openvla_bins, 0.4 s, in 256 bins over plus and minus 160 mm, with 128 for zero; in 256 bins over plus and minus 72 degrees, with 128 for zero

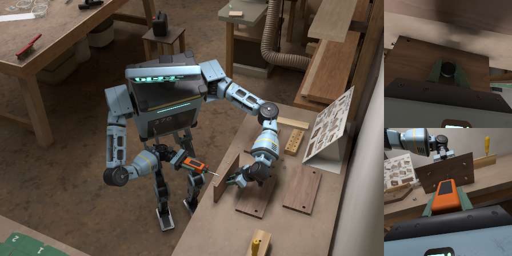R 17 196 1953, 86 31 -41, -51 61 -60, 42. L 191 260 1874, -57 31 76, -50 61 -62, 30. Base. Camera 2312, -5 -73 -68

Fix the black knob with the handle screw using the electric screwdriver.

133 130 125 128 128 128 74 124 127 130 128 128 128 1 128 128 128
